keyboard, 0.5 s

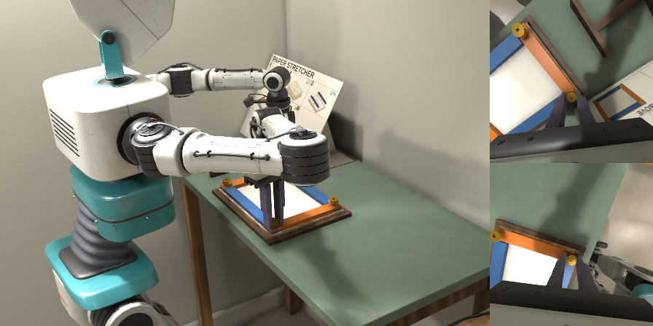R 21 723 1188, 0 100 0, -78 0 -62, 25. L 58 722 1502, 0 100 0, 0 0 100, 23. Base. Camera 771, -3 43 90, 100 7 0

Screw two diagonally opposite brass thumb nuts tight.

R> e1 z15 L> e1 z10
